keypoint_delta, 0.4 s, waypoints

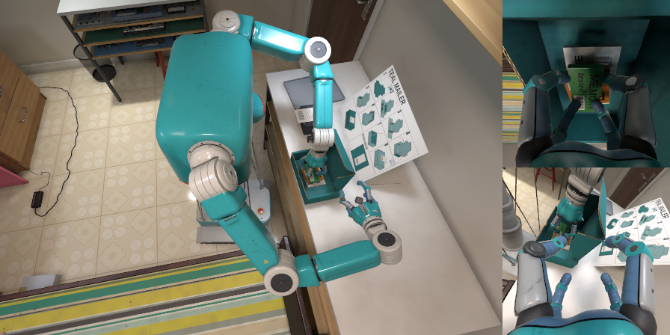R 332 797 308, -8 47 88, 97 22 -3, 74, tips 0 -44 123, 44 0 123, 0 44 123, -44 0 123. L 247 964 479, 2 99 -13, 55 9 83, 44, tips 0 36 123, 38 0 123, 0 -21 119, -20 0 119. Base. Camera 1014, -1 89 46, 100 1 0

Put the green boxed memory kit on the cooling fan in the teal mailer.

R500500500490498500509502500t500495500i505500500m500505500r496500500 L499501500503501503498500496t500502500i502500500m500498500r498500500 B500500500
